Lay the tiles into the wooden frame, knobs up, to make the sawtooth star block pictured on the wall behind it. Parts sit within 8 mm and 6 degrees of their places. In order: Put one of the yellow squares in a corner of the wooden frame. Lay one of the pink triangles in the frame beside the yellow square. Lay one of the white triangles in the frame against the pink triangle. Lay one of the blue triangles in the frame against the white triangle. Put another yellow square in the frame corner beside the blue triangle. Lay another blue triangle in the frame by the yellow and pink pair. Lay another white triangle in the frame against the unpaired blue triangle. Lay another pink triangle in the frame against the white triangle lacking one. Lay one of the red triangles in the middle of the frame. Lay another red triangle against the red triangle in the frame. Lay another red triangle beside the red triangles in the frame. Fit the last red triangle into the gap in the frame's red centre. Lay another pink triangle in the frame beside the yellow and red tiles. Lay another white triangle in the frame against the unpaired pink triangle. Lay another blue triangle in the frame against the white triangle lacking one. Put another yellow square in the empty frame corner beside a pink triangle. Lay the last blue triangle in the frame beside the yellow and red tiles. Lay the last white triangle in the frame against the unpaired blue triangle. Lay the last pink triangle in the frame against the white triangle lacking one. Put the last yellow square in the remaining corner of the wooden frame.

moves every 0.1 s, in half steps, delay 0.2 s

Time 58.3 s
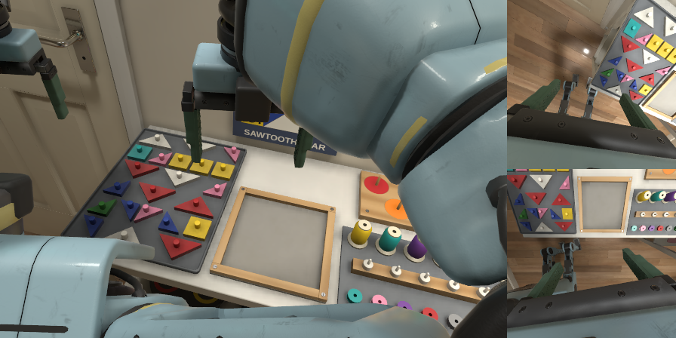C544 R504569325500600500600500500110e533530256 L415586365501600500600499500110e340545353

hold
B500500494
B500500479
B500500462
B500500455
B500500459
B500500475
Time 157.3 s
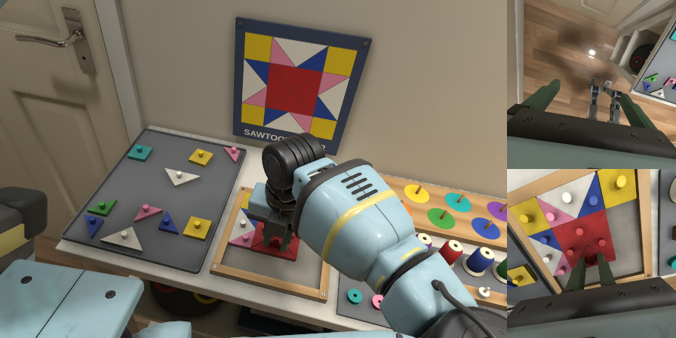C544 R520635342499600501595501470023e555581272 L367586370501600500599499486110e296555348

R442482517498494500500e495496552
R419480525500490500500
R406482527500490500500
R407488525500490500500
R406490527500488502500
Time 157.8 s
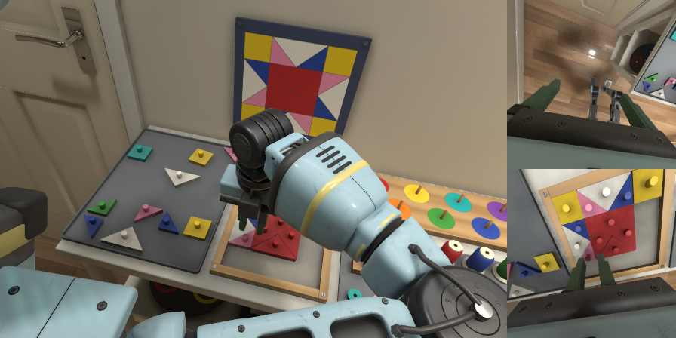C544 R504629347500600501597500476023e553581287 L367586370501600500599499486110e296555348

R406492527500488502500
R408494525500490500500e461500587
R406496527500490500500e452496589
R406498527500490502500
R408500525500490502500
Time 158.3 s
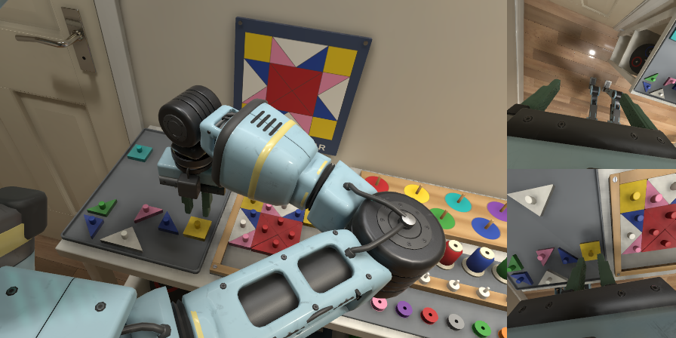C544 R478627354500600500599500486023e543582311 L367586370501600500599499486110e296555348

R415504522500490500500
R428508520500492500500
R447510515502494502500
R468512509502496502500
R487508504
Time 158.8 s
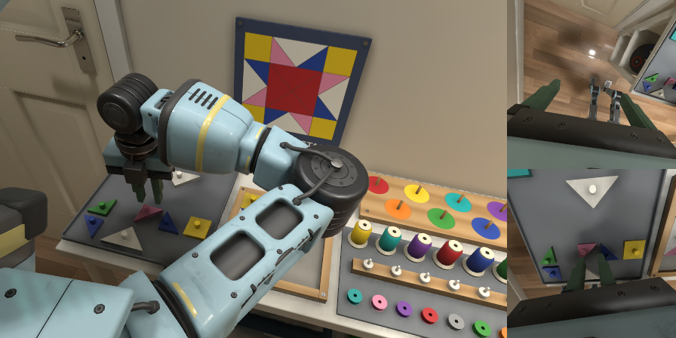C544 R457628360500600500600500494023e528584329 L367586370501600500599499486110e296556348

R496502501500500500500
hold
hold
R502512500
R504526503e503506496
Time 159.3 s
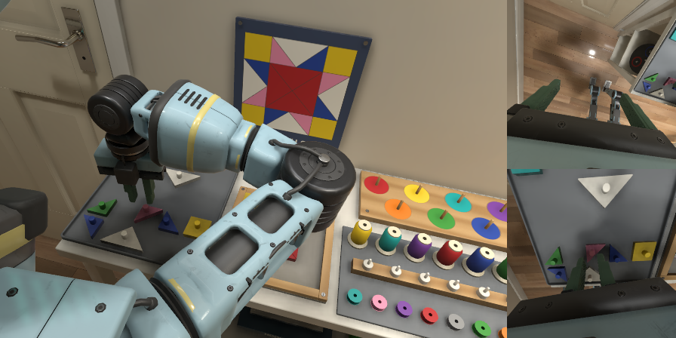C544 R456629360500600500600500495023e527584330 L367586370501600500599499486110e296556348

R502536502
R502536500
R500528500
R500516500
R500508500
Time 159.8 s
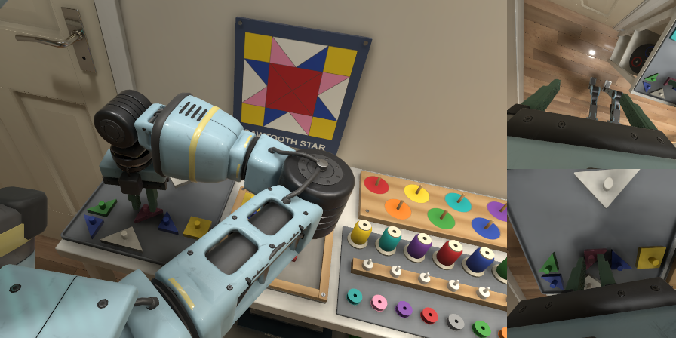C544 R456637361500600500600500494023e527588329 L367586370501600500599499486110e296555348

hold
hold
R500500500500500500478
hold
hold
hold
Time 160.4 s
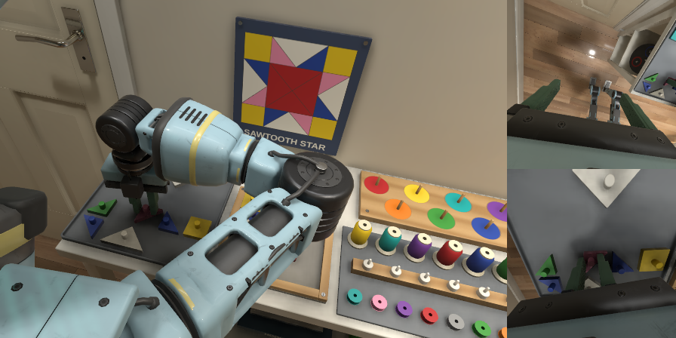C544 R456638361500600500600500495012e527588329 L367586370501600500599499486110e296555348

hold
hold
R500488500
R500476500
R500466500
R502462498
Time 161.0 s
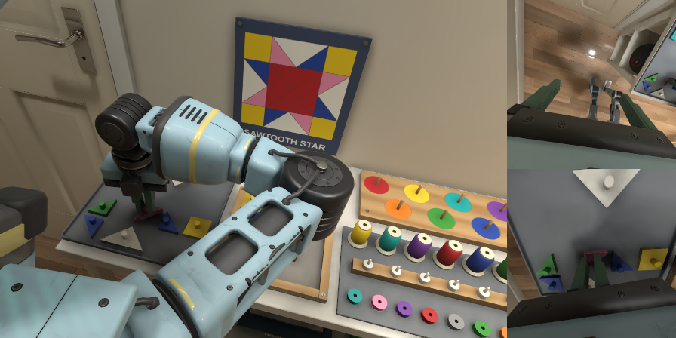C544 R456636361500600501600500495011e527587329 L367586370501600500599499486110e296555348

R514470498
R533482497
R562490494
R589492491e557488437
R601494489
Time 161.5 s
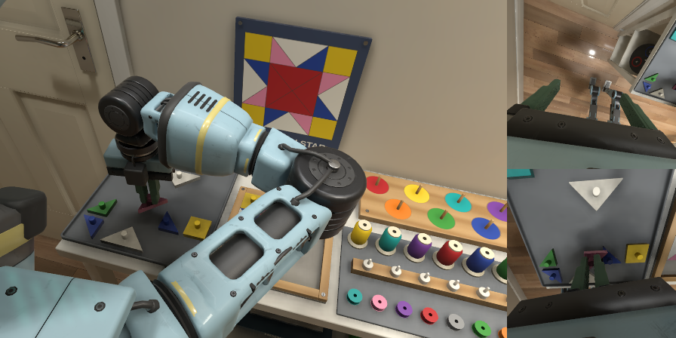C544 R463629360500600501600500495011e532584324 L367586370501600500599499486110e296555348

R603494489
R603496489500500498500
R601498489
R601498489
R603500489
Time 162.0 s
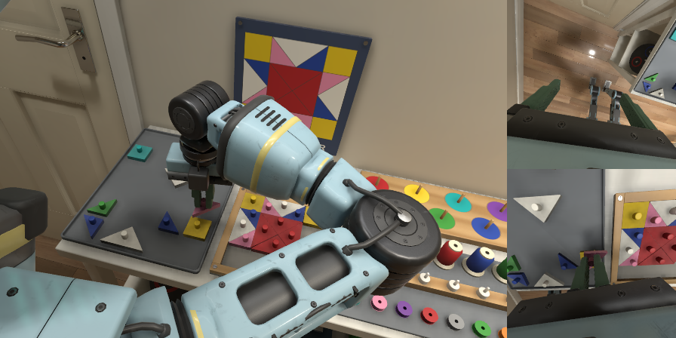C544 R491628357500600501600500495011e547582303 L367586370501600500599499486110e296556348

R603502489e524492429
R601502489500500498500e519490434
R603504489e514494442
R601506489e511496447
R593506490
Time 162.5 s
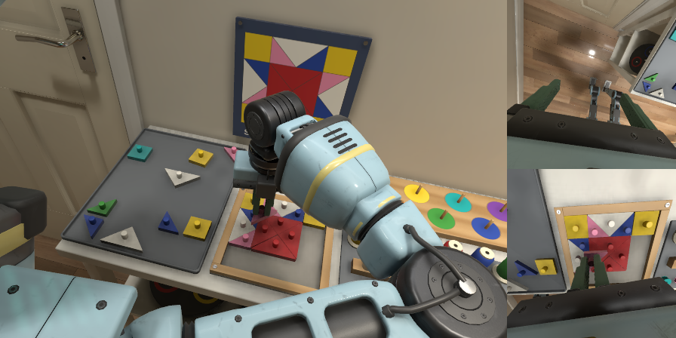C544 R519628354500600500600500495011e553581284 L367586370501600500599499486110e296555348

R581508491
R556508493
R535510496
R516506499
hold
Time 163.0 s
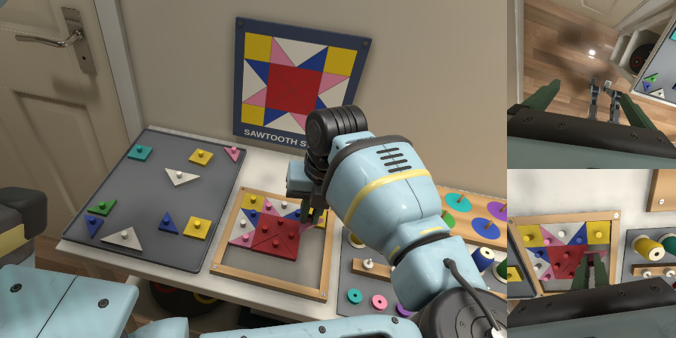C544 R537630352499600500600501495011e554581276 L367586370501600500599499486110e296555348

hold
R498500500
hold
R500506500
R500516500
R500526500
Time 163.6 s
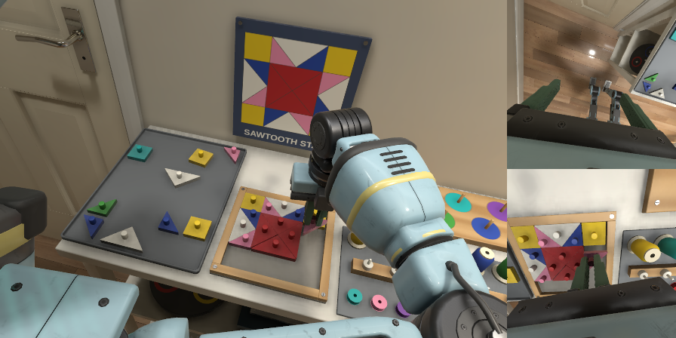C544 R538631352500600500600500495011e554581276 L367586370501600500599499486110e296555348

R500530500
R500526502
R497516506
R497510506
R499506504
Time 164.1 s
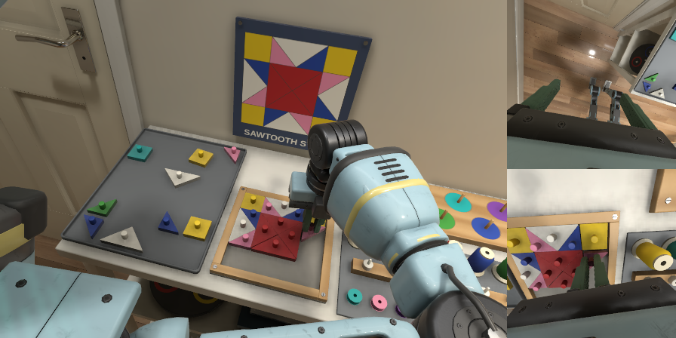C544 R538637352500600500600500495011e554582277 L367586370501600500599499486110e296555348

hold
R500504500
hold
hold
R500500500
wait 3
R500500500500500500512
hold
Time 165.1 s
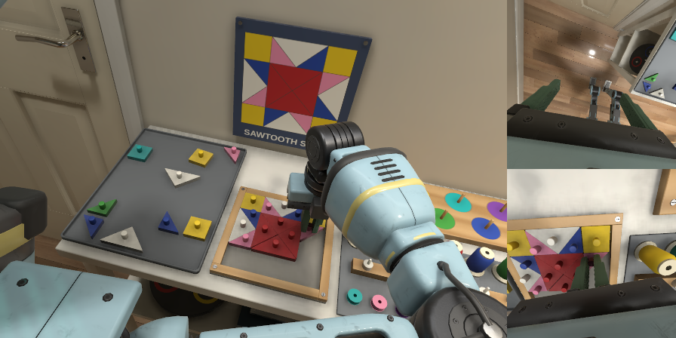C544 R537638353500600500600500495011e554582277 L367586370501600500599499486110e296555348

hold
hold
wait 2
R500484500
R498470502
R486470508500496500500
